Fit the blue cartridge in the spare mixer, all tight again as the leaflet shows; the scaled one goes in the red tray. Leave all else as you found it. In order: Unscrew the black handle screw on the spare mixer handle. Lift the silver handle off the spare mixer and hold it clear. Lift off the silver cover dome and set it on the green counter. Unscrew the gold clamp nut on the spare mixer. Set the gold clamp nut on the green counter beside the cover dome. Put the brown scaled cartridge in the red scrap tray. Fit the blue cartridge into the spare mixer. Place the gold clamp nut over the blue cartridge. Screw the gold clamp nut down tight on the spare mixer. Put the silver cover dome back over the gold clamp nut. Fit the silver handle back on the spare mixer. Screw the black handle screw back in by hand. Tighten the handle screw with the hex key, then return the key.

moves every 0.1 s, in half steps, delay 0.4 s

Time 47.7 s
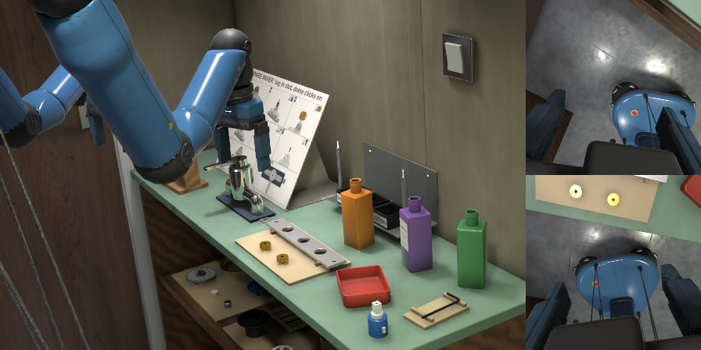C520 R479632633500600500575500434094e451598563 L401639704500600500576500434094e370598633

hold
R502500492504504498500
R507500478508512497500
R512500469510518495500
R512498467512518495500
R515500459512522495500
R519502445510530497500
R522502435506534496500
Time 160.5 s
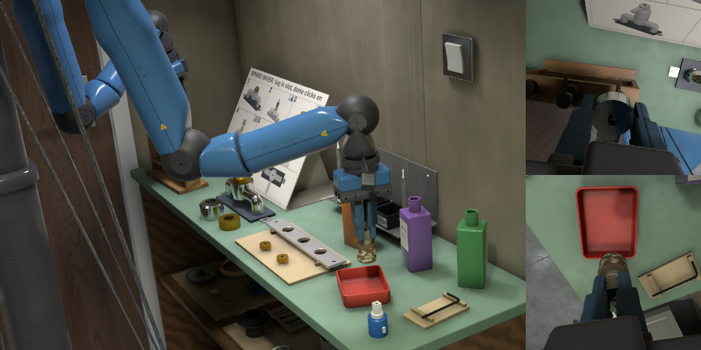C520 R532664600500600500598500521011e453615609 L434638776516597519547510412038e380617710

R498534500
R500522500
R500510500
hold
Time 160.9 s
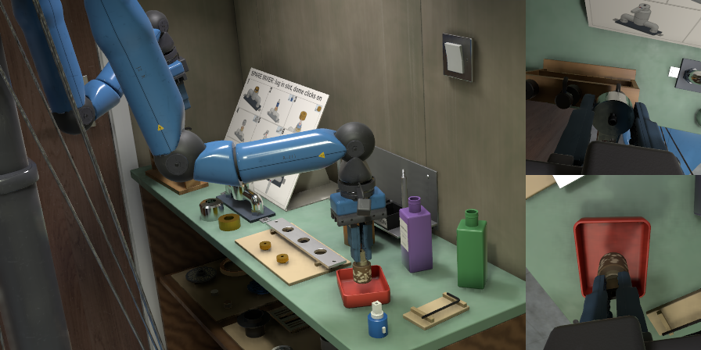C520 R531677606500600500598500521011e451616610 L434638776516597519547510412038e380617710

hold
R498502500500500500518
hold
hold
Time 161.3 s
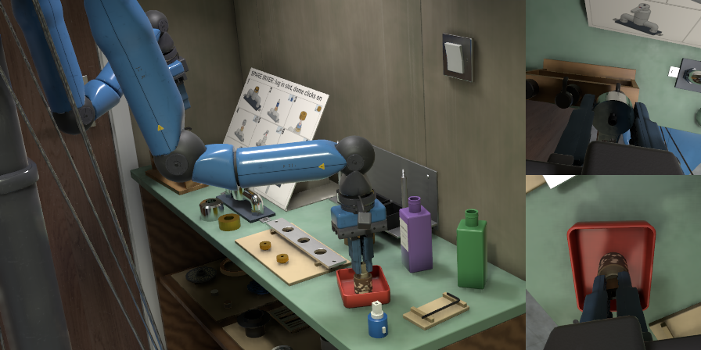C520 R531681606501600500598499521011e451616610 L434638776516597519547510412038e380617710

hold
hold
hold
hold
hold
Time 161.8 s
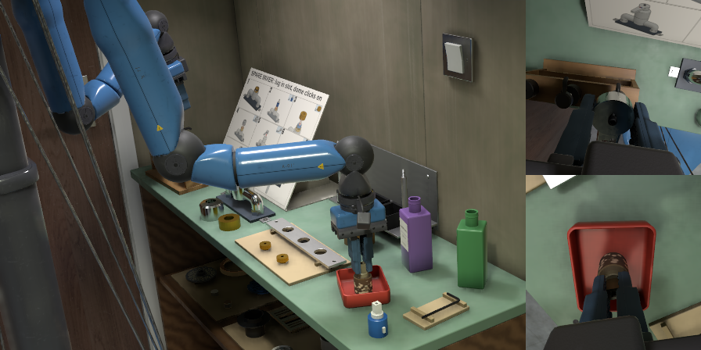C520 R531682606501600500598499521025e451616610 L434638776516597519547510412038e380617710

hold
R500470500
R502444494500498500503
R504444472500492500500
R506456444500486502508
R509476420500484502500
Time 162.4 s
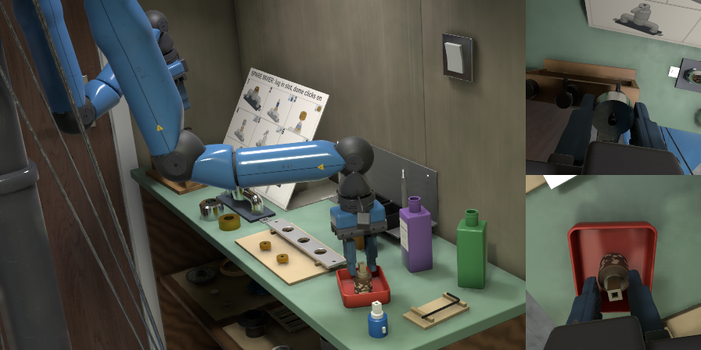C520 R531679606501600500598499521029e451616610 L434638776516597519547510412038e380617710

R512494409500486500504
R514500403500486500500
R512500405500484500504
R512508409500484500500
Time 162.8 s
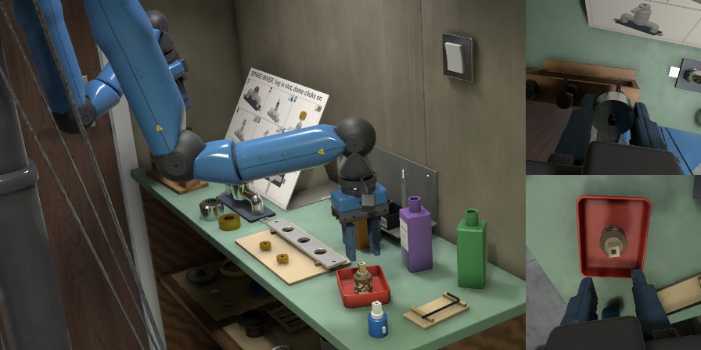C520 R532670592500600500595500531042e453615607 L434638776516597519547510412038e380617710

R509516420498486500500
R505512452498490500500
hold
hold
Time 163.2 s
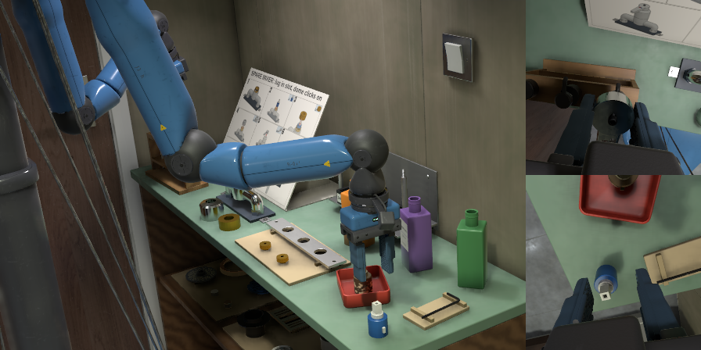C520 R534671574500600501591500541045e459613601 L434638776516597519547510412038e380617710

R500498502
R500502500500500500484
R494514504500502500500
R490526505500502500481
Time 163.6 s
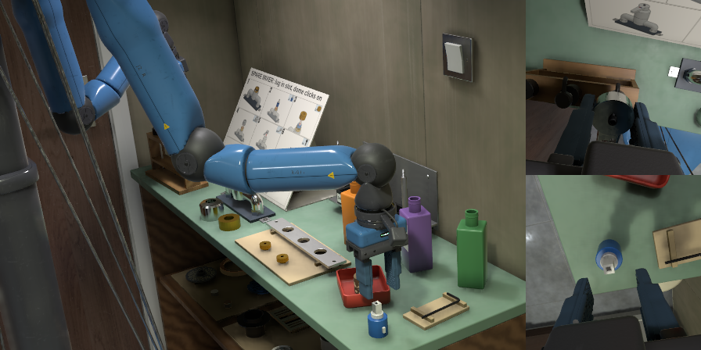C520 R535672568500600500589500545045e461612598 L434638776516597519547510412038e380617710

R492532505
R496530502
R496528502
R498524500
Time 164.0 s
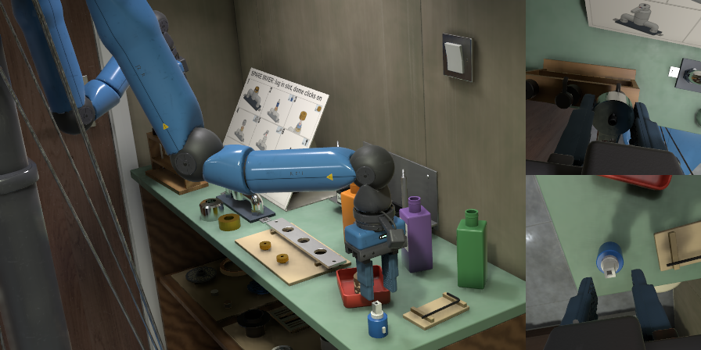C520 R534676569500600500590500544026e460612599 L434638776516597519547510412038e380617710

R500514500
R500504500
hold
R500500500500502498474
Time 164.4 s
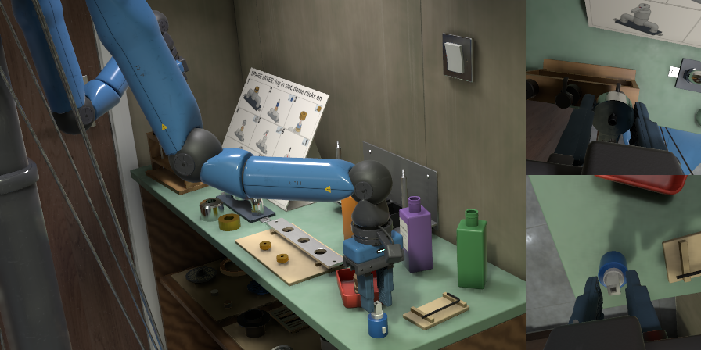C520 R533682569500600500590500544026e460612599 L434638776516597519547510412038e380617710

hold
R500498500500500500500
hold
R500500500
hold
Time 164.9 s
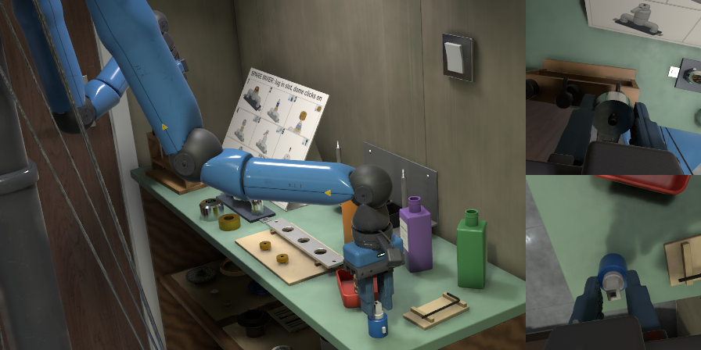C520 R533682569501600500590499543020e460613599 L434638776516597519547510412038e380617710

hold
hold
R500468500500502500500
R500436500500504500500
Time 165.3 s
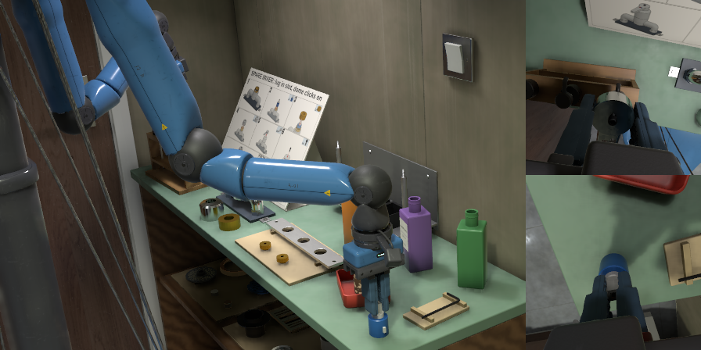C520 R533682569500600500590500543011e460612599 L434638776516597519547510412038e380617710

R498414500500512500500
R496404504500520500500
R491406521500526502500
R481420545500528502500
R472452568500528500500
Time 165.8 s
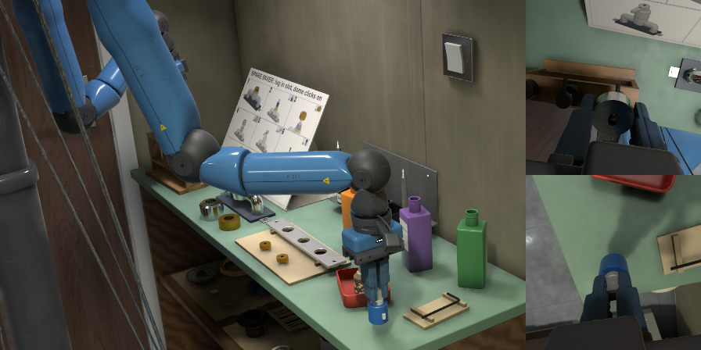C520 R533671569501600500592499539011e459613599 L434638776516597519547510412038e380617710

R464480588502526500500
R462494596502524498500
R462498596500522496500
R460500596502522496500
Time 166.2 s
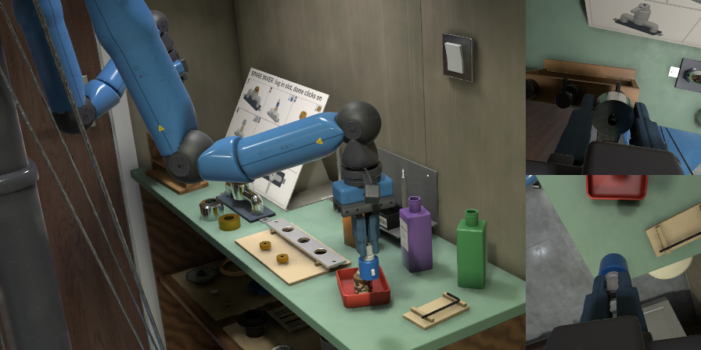C520 R530654578501600499598499520011e455614603 L434638776516597519547510412038e380617710

R460502598502524498500
R460502598502524498500
R462502598504524498500
R462500596504524500500
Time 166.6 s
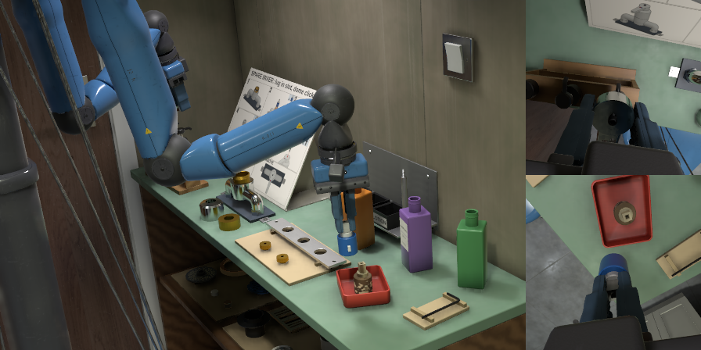C520 R522653599504600499600496503011e443617609 L434638776516597519547510412038e380617710

R460500596504522500500
R460500596504522500500
R460502596504524502500
R460502598504524502500
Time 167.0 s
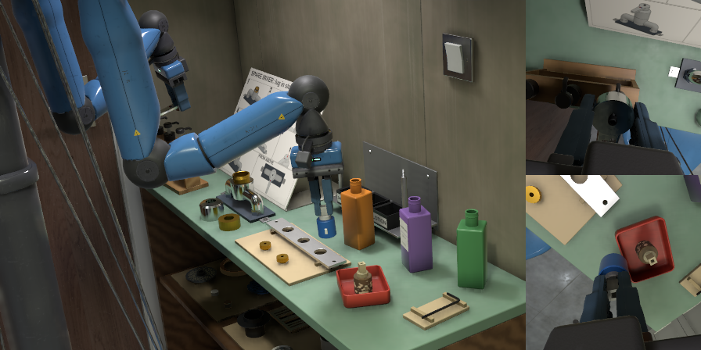C520 R514654621505600499599495485011e435618611 L434638776516597519547510412038e380617710

R460500598504522502500
R462500598504522502500
R462500596504524502500
R460500598504524502500
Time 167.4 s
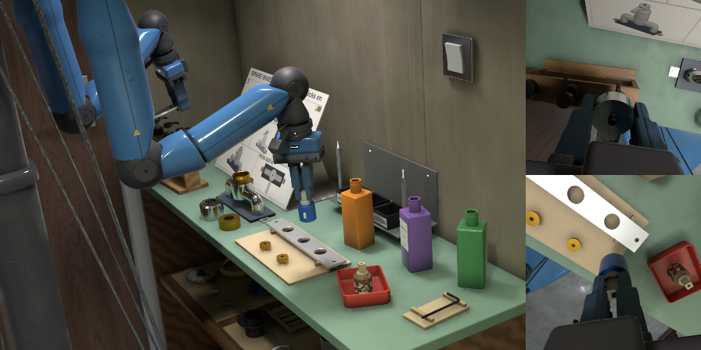C520 R505654642505600500595496468011e432618612 L434638776516597519547510412038e380617710

R460500598504524502500
R460500598502524502500
R460500596500522504500
R460500596500522504500
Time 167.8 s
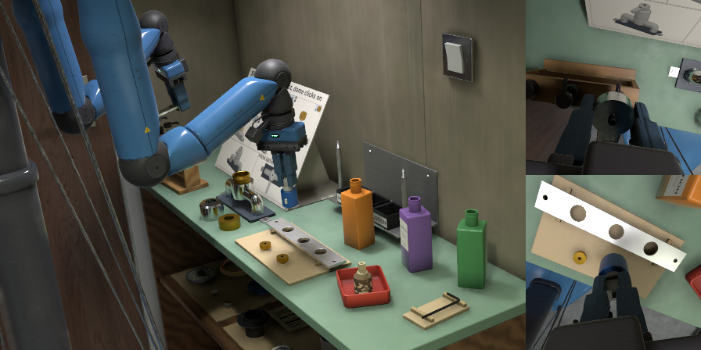C520 R496654666504600502586498450011e435618614 L434638776516597519547510412038e380617710

R460500598500524504500
R460500598500524504500
R460500598500524502500
R460500596500524502500
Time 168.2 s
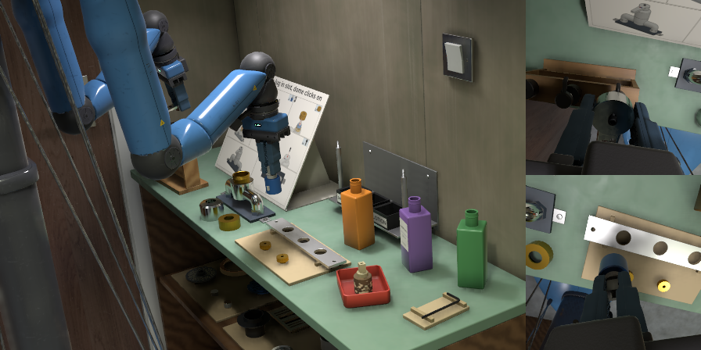C520 R489654684502600501578499437011e440617623 L434638776516597519547510412038e380617710

R460498596500522502500
R462498598500522500500
R462502596502524500500
R467510582502524500500
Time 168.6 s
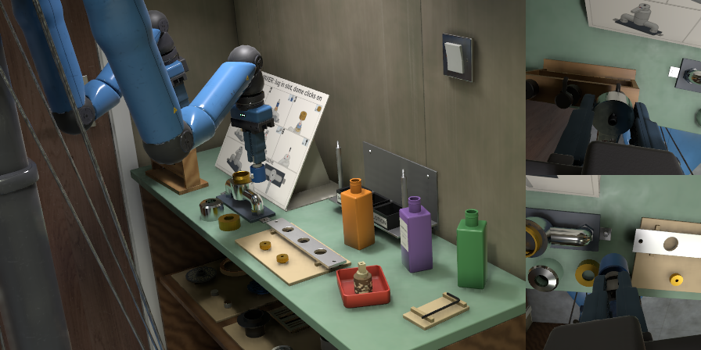C520 R481654705501600500565499424011e444613636 L434638776516597519547510412038e380617710

R474518562502522500500
R486514533502514500500
hold
hold
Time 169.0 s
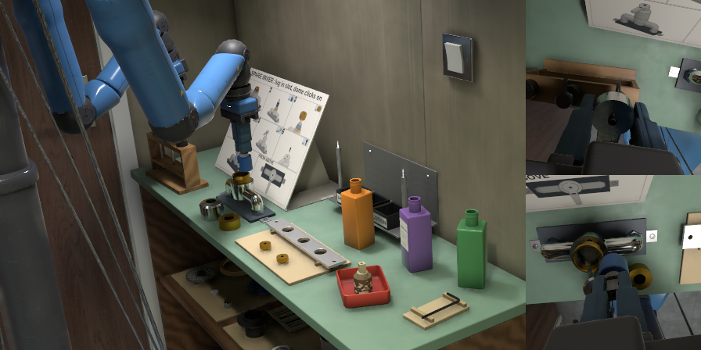C520 R472656727500600499549499413011e445607651 L434638776516597519547510412038e380617710

hold
R500500500
hold
R498504502
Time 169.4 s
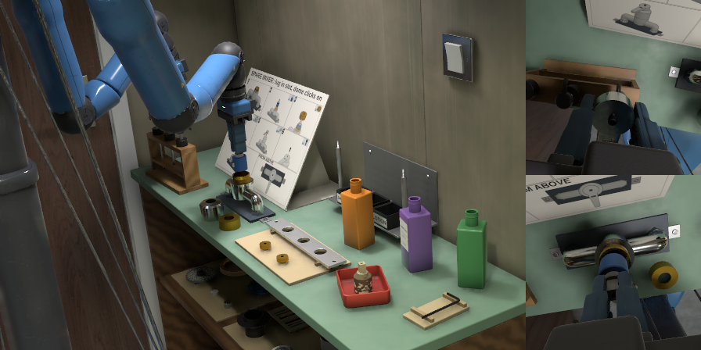C520 R471657729500600500546500411011e445606654 L434638776516597519547510412038e380617710

R498510500
R498516498500498500500
R498518498
R498516498
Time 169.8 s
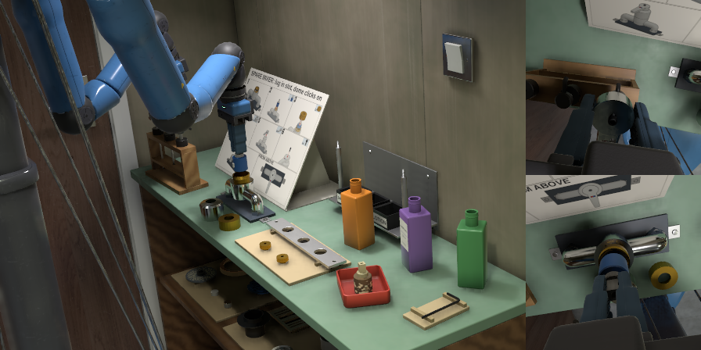C520 R471658730500600500546500411011e445606654 L434638776516597519547510412038e380617710

R500514500
R500516500
R500516500
R500518500
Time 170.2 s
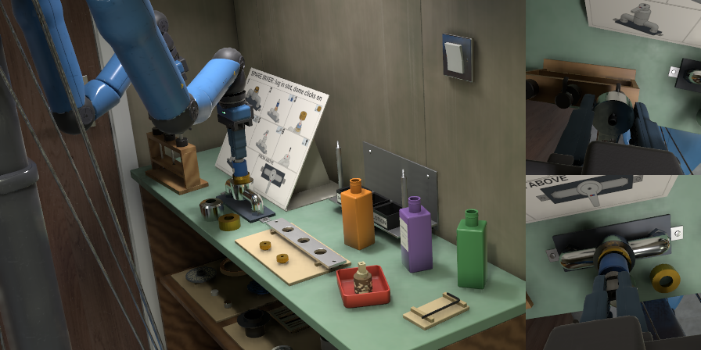C520 R471661729500600500546500411011e445606654 L434638776516597519547510412038e380617710

R498524498
R498528498
hold
hold
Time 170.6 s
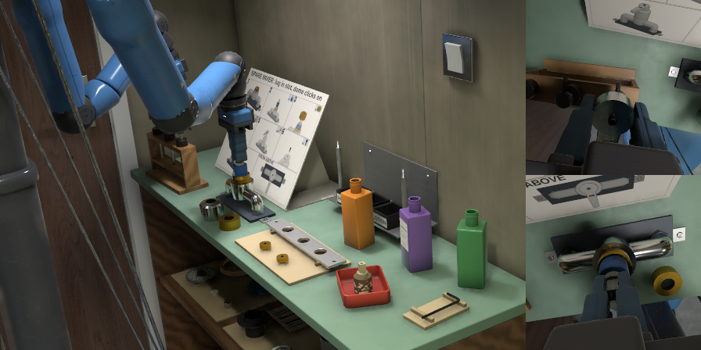C520 R471663730500600500546500411012e445606654 L434638775516597519547510412038e380617710

hold
hold
R498504500500500502518
hold
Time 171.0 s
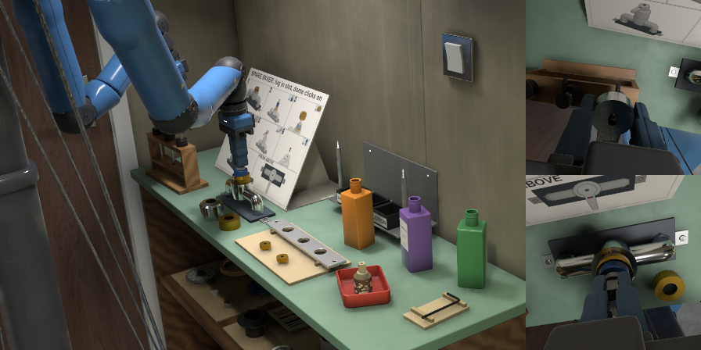C520 R471666730501600500546499411011e445606654 L434638776516597519547510412038e380618710

hold
hold
hold
hold
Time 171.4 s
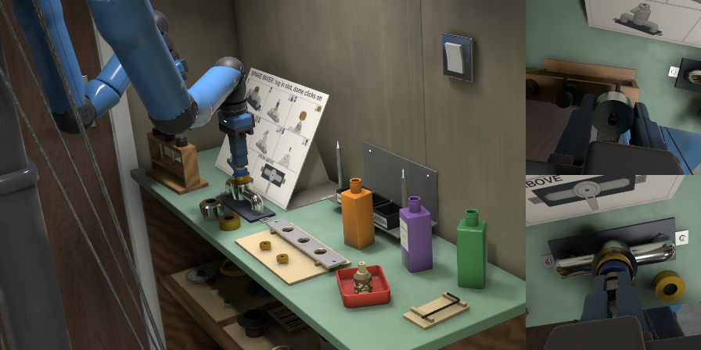C520 R471666730501600500546500411011e445606654 L434638776516597519547510412038e380617710

hold
hold
hold
R498474498
R497450492500500500512
